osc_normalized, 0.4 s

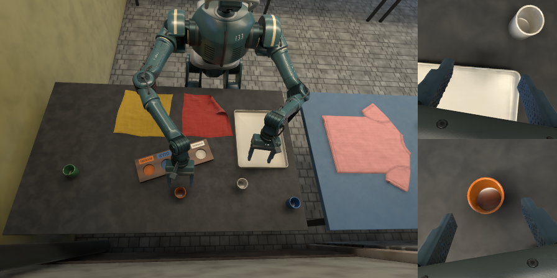R 708 -191 880, 50 -1 -87, -2 -100 0, 78. L 608 155 917, 43 -6 -90, -13 -99 1, 77. Base. Camera 908 -151 1796, -41 9 -91, 3 100 8

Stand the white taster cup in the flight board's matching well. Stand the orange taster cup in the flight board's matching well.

[0.000, 0.000, 0.000, 0.000, 0.000, 0.000, -0.42, 0.326, -0.340, -0.155, -0.012, -0.087, -0.020, -0.41, 0.000, 0.000, 0.000]
